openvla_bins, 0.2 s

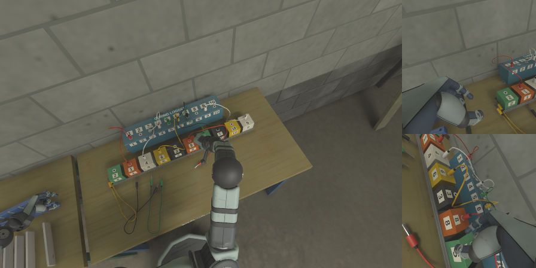R 0 61 1081, 12 36 93, -75 -58 32, 15, tips 12 20 105, 12 59 105, 5 36 62, -8 33 56. L -581 265 848, 55 10 83, 50 75 -42, 15, tips 13 -20 104, 13 -59 105, 5 -36 62, -8 -34 56. Base. Camera 1915, -6 -46 -89

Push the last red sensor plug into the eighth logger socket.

138 135 133 107 113 139 48 128 128 128 128 128 128 128 128 128 128 128 128 128 128 128 128 128 128 49 128 128 128 128 128 128 128 128 128 128 128 128 128 128 128
